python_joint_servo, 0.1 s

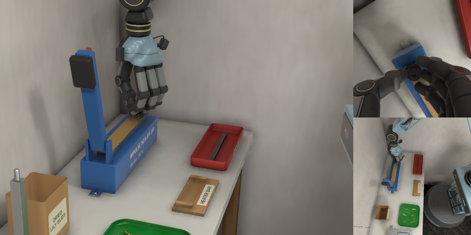R joints 48 36 29 105 -24 44 -148, 637 -291 931, 0 0 -100, -77 63 0, 25, tips 0 -21 175, 30 15 176, 0 27 179, -30 16 176. Torso joints 490. Base. Camera 430 1016 1428, 8 -92 -37, -99 -10 3
arm.servo_j([0.846, 0.633, 0.499, 1.840, -0.414, 0.773, -2.584])
arm.gripper.move(0.025)
arm.move_thumb(0.000, -0.021, 0.175)
arm.move_index(0.030, 0.015, 0.176)
arm.move_middle(0.000, 0.027, 0.179)
arm.move_ring(-0.030, 0.016, 0.176)
torso.move(0.490)
base.move(0.000, 0.000, 0.000)

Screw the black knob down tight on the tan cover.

arm.servo_j([0.761, 0.611, 0.387, 1.839, -0.323, 0.759, -2.211])
arm.gripper.move(0.010)
arm.move_thumb(0.000, -0.010, 0.171)
arm.move_index(0.030, 0.014, 0.176)
arm.move_middle(0.000, 0.015, 0.176)
arm.move_ring(-0.030, 0.014, 0.176)
